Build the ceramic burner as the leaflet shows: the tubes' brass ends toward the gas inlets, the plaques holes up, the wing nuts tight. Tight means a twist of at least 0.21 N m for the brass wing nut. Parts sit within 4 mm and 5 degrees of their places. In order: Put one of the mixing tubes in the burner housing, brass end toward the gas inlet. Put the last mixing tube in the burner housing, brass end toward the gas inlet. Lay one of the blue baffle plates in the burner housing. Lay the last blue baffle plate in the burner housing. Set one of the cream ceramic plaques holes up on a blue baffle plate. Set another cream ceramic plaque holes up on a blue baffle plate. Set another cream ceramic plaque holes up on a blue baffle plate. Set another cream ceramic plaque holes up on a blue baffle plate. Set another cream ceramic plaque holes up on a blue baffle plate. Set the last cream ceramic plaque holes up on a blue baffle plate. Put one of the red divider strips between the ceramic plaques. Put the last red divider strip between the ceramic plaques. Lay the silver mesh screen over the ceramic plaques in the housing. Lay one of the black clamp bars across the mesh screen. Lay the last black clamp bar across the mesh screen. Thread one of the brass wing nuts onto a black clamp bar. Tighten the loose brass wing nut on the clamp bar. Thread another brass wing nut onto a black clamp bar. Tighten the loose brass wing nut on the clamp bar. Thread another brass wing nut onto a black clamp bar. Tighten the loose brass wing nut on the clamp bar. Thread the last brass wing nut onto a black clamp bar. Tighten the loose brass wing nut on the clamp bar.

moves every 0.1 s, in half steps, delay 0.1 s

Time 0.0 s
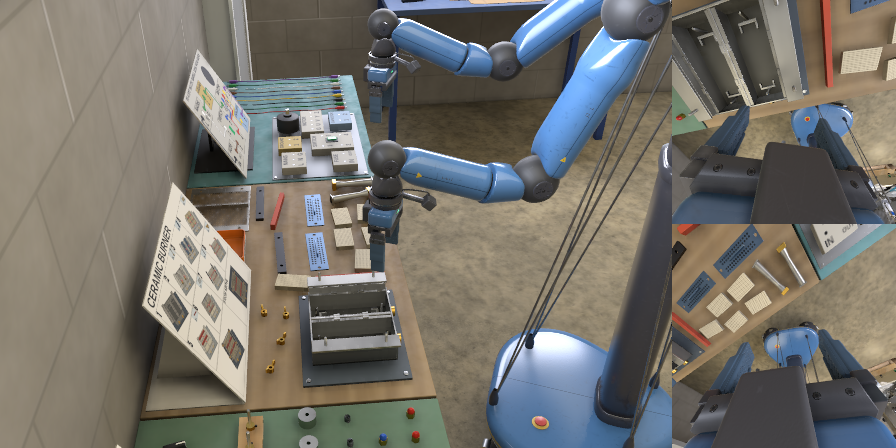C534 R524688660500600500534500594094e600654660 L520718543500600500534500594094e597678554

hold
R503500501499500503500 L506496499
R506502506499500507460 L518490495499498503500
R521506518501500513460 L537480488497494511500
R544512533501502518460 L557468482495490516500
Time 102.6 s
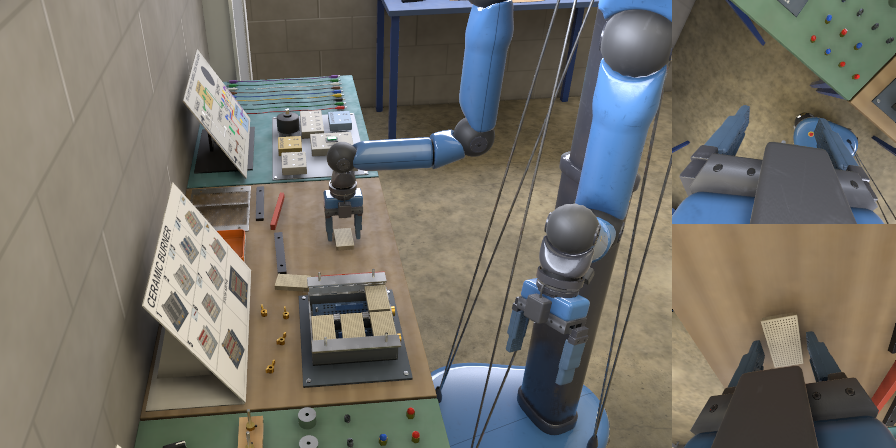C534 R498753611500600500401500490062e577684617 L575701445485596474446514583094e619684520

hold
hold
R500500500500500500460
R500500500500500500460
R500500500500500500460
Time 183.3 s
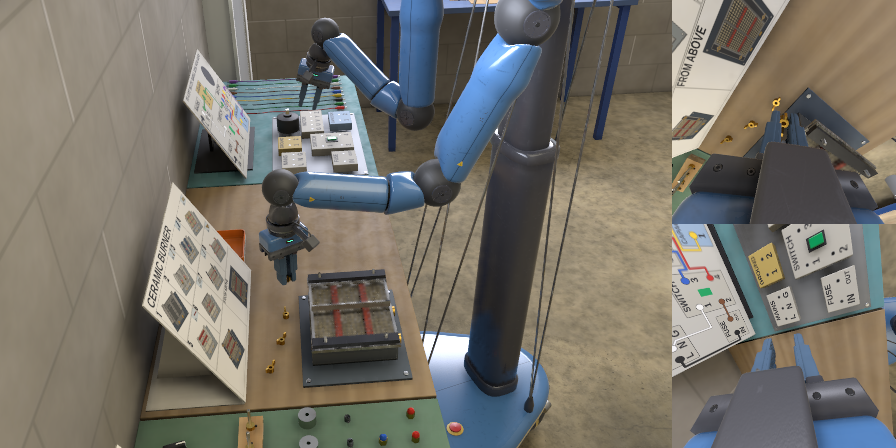C534 R473700702475595516596526493029e545684654 L468730543499600500582501557013e546677551

L579458518501478497500
L557480512501484497500
L531502506499492498500
L514510504
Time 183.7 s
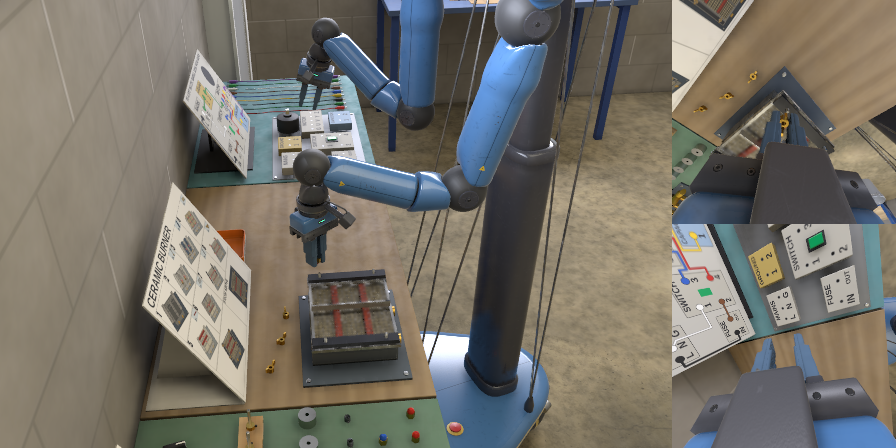C534 R473700702475595516596526493029e545684654 L483723546500600500574500568013e560682553

L505508502
hold
hold
L500500500500498500500
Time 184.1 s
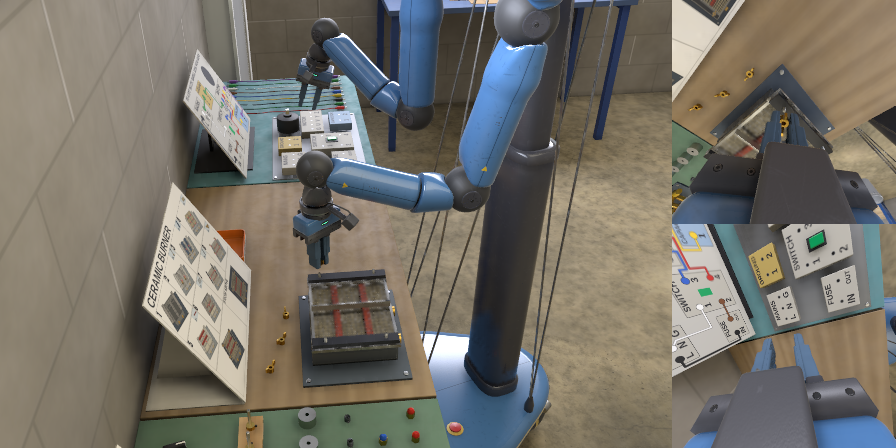C534 R473700702475595516596526493029e545684654 L484724546500600500573500568013e562682553

hold
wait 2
L500500500
L501504502503500501500
L503506501
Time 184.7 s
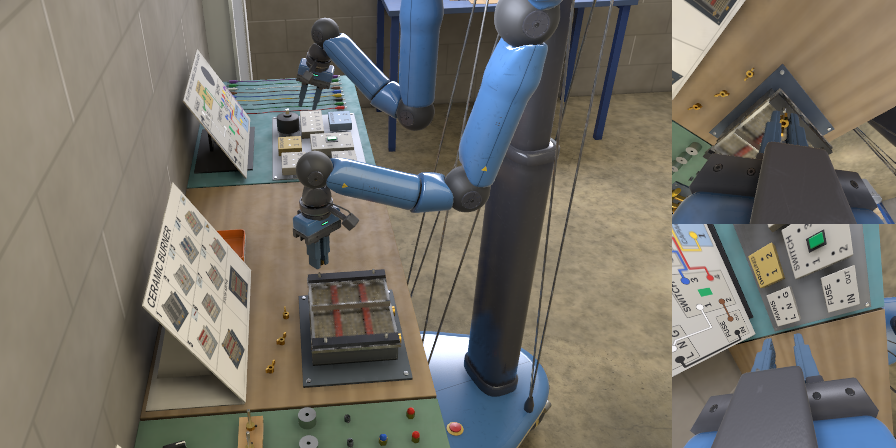C534 R473700702475595516596526493029e545684654 L484725546500600500573500569013e562682553

L502508499
L500510500
L500508500
L500508500
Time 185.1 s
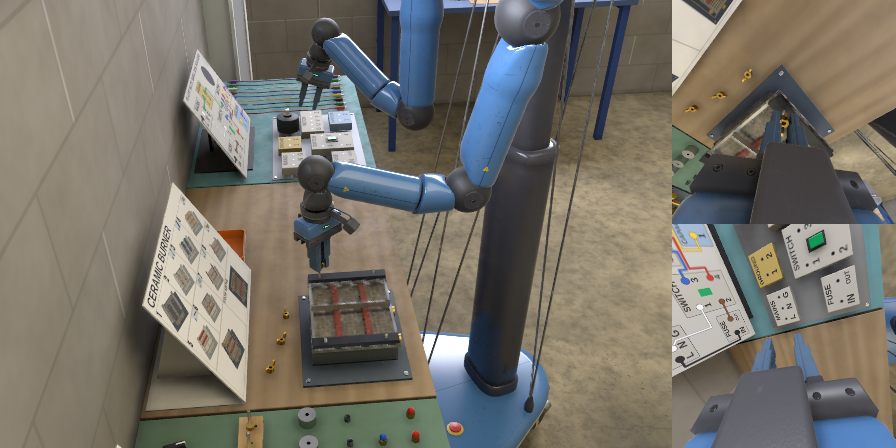C534 R473700702475595516596526493029e545684654 L484727546500600501573500569013e563682553

L500510500
L500510500
L501508502
L501508502
